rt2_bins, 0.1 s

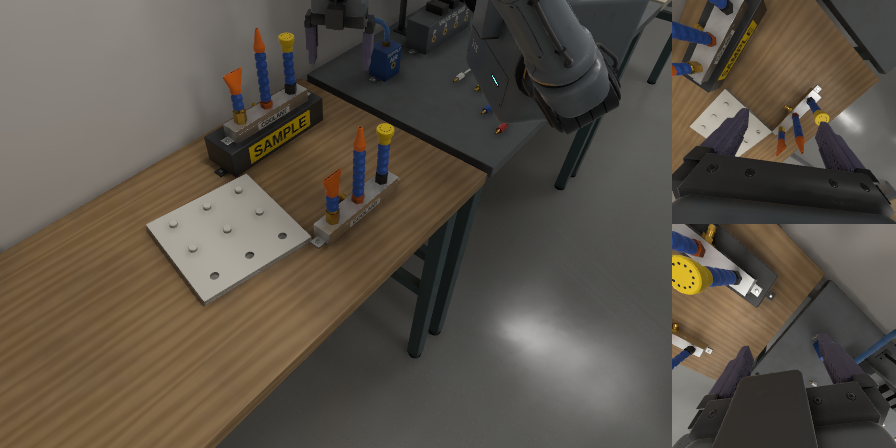R 381 -270 257, 0 0 -100, 0 -100 0, 94. L 390 15 300, 1 1 -100, -95 32 0, 94. Base. Camera 489 891 804, -7 -67 -74, -99 11 -1

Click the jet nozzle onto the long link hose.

0 128 128 128 128 128 128 0 128 128 128 128 128 128 1 128 128 128
